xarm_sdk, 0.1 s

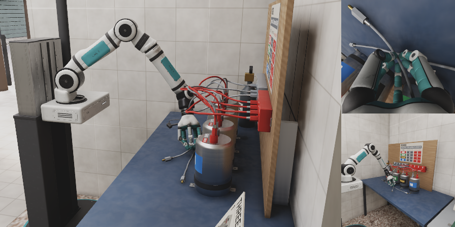R 646 14 39, 22 -46 -86, 88 48 -4, 17, tips 0 -17 146, 15 -5 147, 10 14 147, -9 13 147, -16 -5 146. Base. Camera 868 -1380 635, -21 93 -29, 97 23 0
arm.set_servo_cartesian([645.9, 13.5, 38.8, -177.4, 30.7, 120.0])
arm.set_gripper_position(91)
arm.move_thumb(0.0, -16.7, 146.4)
arm.move_index(15.1, -4.6, 146.6)
arm.move_middle(9.8, 13.9, 146.9)
arm.move_ring(-9.3, 12.7, 146.7)
arm.move_little(-15.9, -5.4, 146.1)
base.move(0.0, 0.0, 0.0)

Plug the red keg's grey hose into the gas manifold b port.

arm.set_servo_cartesian([645.8, 13.4, 38.8, -177.4, 30.7, 120.1])
arm.set_gripper_position(0)
arm.move_thumb(0.0, -7.1, 141.9)
arm.move_index(2.3, -0.5, 138.9)
arm.move_middle(1.7, 2.2, 139.3)
arm.move_ring(-1.1, 1.9, 139.0)
arm.move_little(-4.6, -1.8, 139.5)
base.move(0.1, 0.0, 0.0)
